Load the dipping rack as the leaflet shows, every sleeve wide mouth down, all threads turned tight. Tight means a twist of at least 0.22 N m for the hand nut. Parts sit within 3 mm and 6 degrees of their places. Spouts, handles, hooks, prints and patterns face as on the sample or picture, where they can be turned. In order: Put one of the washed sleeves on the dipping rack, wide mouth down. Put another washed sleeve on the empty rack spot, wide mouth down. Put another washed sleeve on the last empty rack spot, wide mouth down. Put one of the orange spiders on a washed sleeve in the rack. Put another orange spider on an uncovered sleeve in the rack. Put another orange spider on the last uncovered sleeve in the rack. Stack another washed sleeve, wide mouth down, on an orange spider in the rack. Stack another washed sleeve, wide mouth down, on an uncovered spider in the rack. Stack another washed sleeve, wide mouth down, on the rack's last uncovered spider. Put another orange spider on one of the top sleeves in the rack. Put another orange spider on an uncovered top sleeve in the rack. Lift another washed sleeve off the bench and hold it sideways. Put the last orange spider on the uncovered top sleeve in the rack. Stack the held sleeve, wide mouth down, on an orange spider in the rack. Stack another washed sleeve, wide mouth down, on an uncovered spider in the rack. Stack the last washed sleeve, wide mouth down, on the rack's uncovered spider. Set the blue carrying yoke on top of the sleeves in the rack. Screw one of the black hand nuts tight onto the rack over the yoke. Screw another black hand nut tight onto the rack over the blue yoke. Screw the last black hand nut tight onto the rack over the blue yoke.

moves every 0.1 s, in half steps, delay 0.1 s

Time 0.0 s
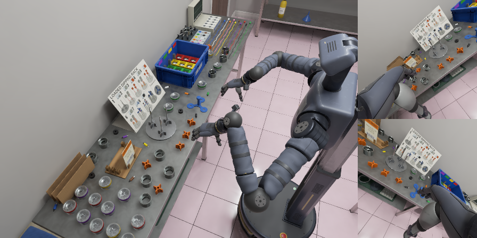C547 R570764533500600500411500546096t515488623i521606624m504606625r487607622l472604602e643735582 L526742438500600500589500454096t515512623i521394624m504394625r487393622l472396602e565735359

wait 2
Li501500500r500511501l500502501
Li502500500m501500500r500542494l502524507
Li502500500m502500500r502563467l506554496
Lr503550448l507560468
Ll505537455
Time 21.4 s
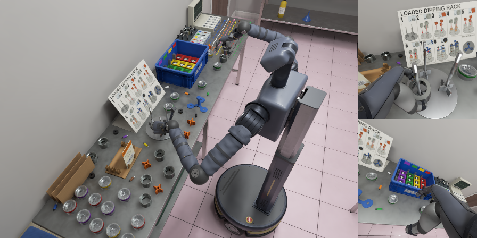C547 R566747624493600493426500568080t515499624i523594625m506594625r490540566l478539559e662730615 L464805512512587548597500476056t516489625i524417625m506418625r490457556l478458550e515771409

hold
hold
hold
L496502499
L491510499499500503500
L493518498
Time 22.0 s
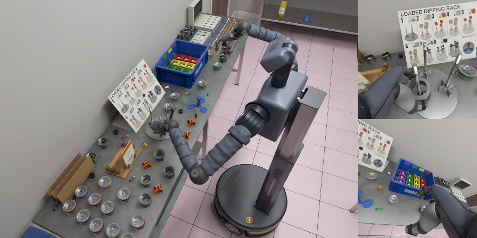C547 R566747624493599493426500568080t515499624i523594625m506594625r490540566l478539559e662730615 L464805512512587548597500476056t516489625i524417625m506418625r490457556l478458550e515771409

L497524499
L502524499
L502522499e502504499
L500520500t501466493m499514497e502502499
L500512500
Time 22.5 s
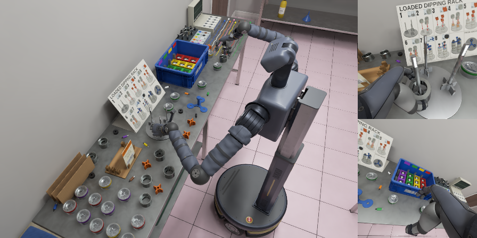C547 R566747624493599493426500568080t515499624i523594625m506594625r490540566l478539559e662730615 L463811512511587548597501476056t517489625i524418625m506418625r490457556l478458550e516773409

L500504500
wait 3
Lt500483498i500509499m500507499
Lt500499500i500500501m500501500
Lt500501500i500498500m500499500
Lt500502500i500497500m500497500
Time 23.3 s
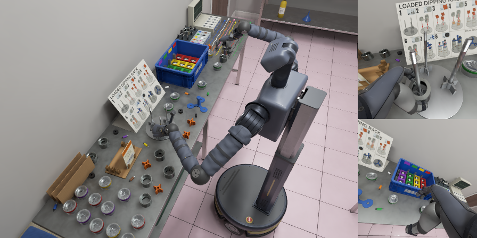C547 R566747624493599493426500568080t515499624i523594625m506594625r490540566l478539559e662730615 L463812512511587548597501476060t516492625i524416626m505417625r490457556l478458550e516774409

Lt500503500i500496500m500496500
Lt500508500i500493500m500492500r500501502l500501501
Lt499508500i500494500r500503503l501502505
Lt499504500m501495500r500502506l500501504
Lr500501504l501502504
Ll501501504
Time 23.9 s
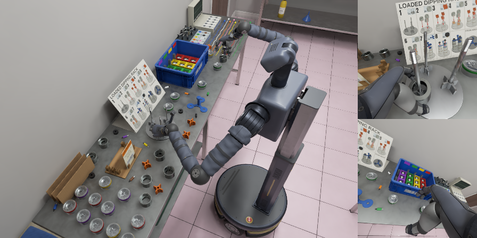C547 R566747624493599493426500568080t515499624i523594625m506594625r490540566l478539559e662730615 L463813512511587548597501476076t516500625i524409626m506409625r490460559l478460554e516774410

Lt500499500r500500502l501501504
Lr500500502
Lr500500502
Lr500500502l500500501
Lr500500502
Lr500500502
L501486496
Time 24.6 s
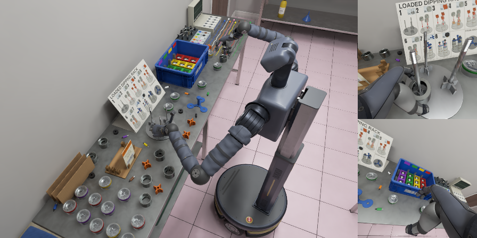C547 R566747624493599493426500568080t515499624i523594625m506594625r490540566l478539559e662730615 L463812512511587548597501476075t515499625i524408626m506408625r490460565l479461559e516774410

L498464490
L493436486494504502500
L485416482487510505500
L483402483481516507500
L486398484477518506500
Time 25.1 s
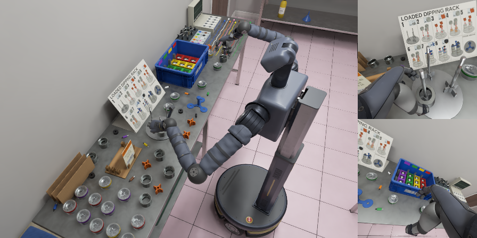C547 R566747624493599493426500568080t515499624i523594625m506594625r490540566l478539559e662730615 L460795508511591540595502469075t515499625i524408626m506408625r490460566l479461559e511764408

L500398487475518507500
L518400491474520509500
L538406495474520511500t500502500i500497500m500498500
L552416496477516508500
L552434498481514507500
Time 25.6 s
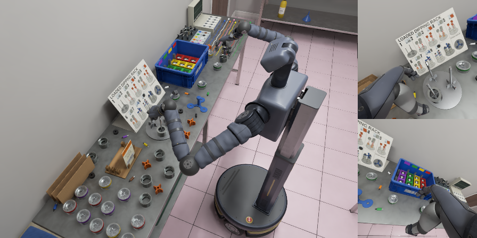C547 R566747624493600493426500568080t515499624i523594625m506594625r490540566l478539559e662730615 L465772505508598518589501455078t515500625i524407626m506407625r490460566l479461559e504755411

L542452500485510505500
L528472501491506503500
L513488500
hold
hold
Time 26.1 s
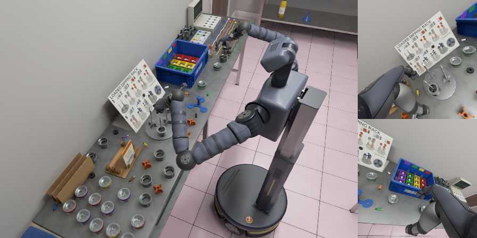C547 R566747624493599493426500568080t515499624i523594625m506594625r490540566l478539559e662730615 L473762504505600508586500449080t515501625i524406626m506406625r490460566l479461559e500751415

hold
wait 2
L501504502
hold
hold
L498500501
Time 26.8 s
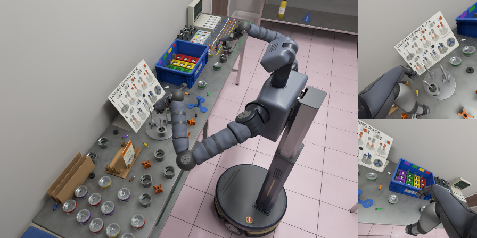C547 R566747624493599493426500568080t515499624i523594625m506594625r490540566l478539559e662730615 L473763504505600508586500449080t515501625i524406626m506406625r490460566l479461559e501751415

hold
L500500500
B500500507
B500500520
L499500498 B500500537
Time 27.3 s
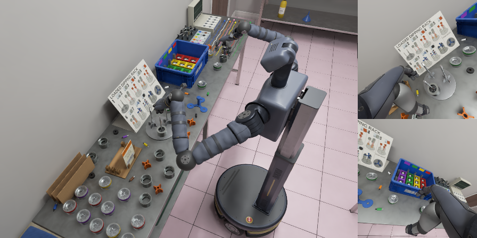C547 R565747624493599493426500567080t515499624i523594625m506594625r490540566l478539559e662730616 L473763504505600508586500449080t515501625i524406626m506406625r490460566l479461559e501751415

R497498497 L498500494 B500500551
R494498496 B500500562
B500500568
R499500498 L501500497 B500500570
B499500567
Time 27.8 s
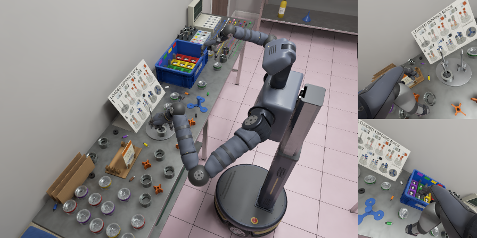C547 R534747608495599491413500549080t515499624i523594625m506594625r490540566l478539559e627730622 L471763470503600509595500470080t515501625i524406626m506406625r490460566l479461559e521751387

B499500561
B500500551
L501500502 B500500537
R501500504 B500500520
L500500506
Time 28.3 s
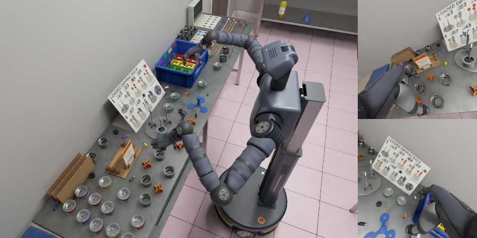C547 R513747590497600491405500533080t515499624i523594625m506594625r490540566l478539559e604730621 L476763443501599510599500487080t515501625i524406626m506406625r490460566l479461559e537751373

R504500505 L500498506
hold
hold
hold
L500526500498500501500
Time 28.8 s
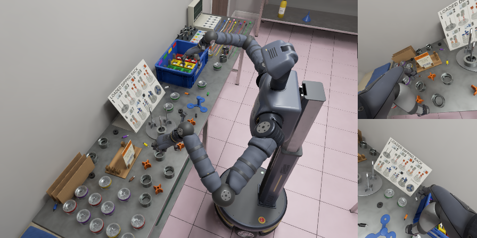C547 R512747590497599491405500532080t515499624i523594625m506594625r490540566l478539559e604730621 L476763442501600510599500488080t515501625i524406626m506406625r490460566l479461559e537751372

L501554502496502501500
L501580502496502499500
L501594502494502500500
L501602502494502502500
L501604502494502502500
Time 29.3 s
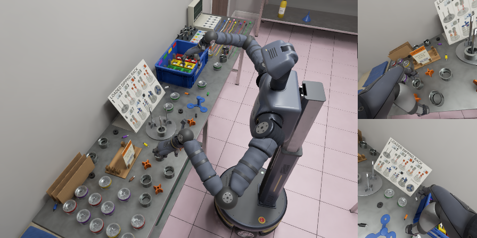C547 R512747590497599491405500532080t515499624i523594625m506594625r490540566l478539559e604730621 L476779442501600506599499487080t515501625i524405626m506406625r490460566l479461559e541756371

L501602502492502501500
L501594502492502501500
L500574500496502501500
L502552499
L502528499498500501500
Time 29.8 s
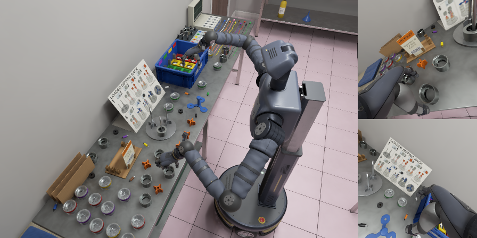C547 R512747590497599491405500532080t515499624i523594625m506594625r490540566l478539559e604730621 L476806442500600500599500485080t515501625i524405626m506406625r490460566l479461559e547765372

hold
hold
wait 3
L499498498
hold
hold
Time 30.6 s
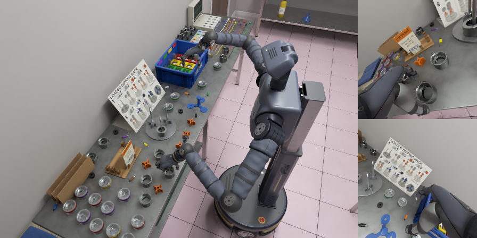C547 R512747590497599491405500532080t515499624i523594625m506594625r490540566l478539559e604730621 L476808442500600500599500485080t515501625i524405626m506406625r490460566l479461559e547766372

hold
L500518500
L500536500t500497500i500502500m500504500
L500546500t500496500i500503500
L500542500i500503500m500503500e506508500
L500536500i500500499
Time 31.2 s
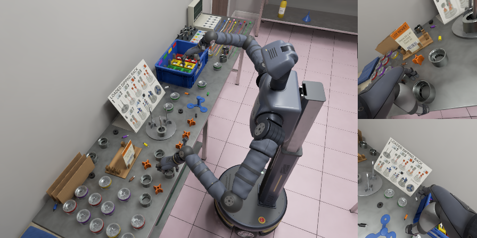C547 R512747590497599491405500532080t515499624i523594625m506594625r490540566l478539559e604730621 L476815442500600500599500485074t516498625i524408626m506409625r490460566l479461559e548768373

L500526500501500502500t500491500i500503500m500505499r500500498l500499499
L503514501t500499500i499500500m500501500r499500500l501500500
Lt500502500i500501500m500499500r500500501
Lr500500501l500500501
Lt500497500i500503500m500505500
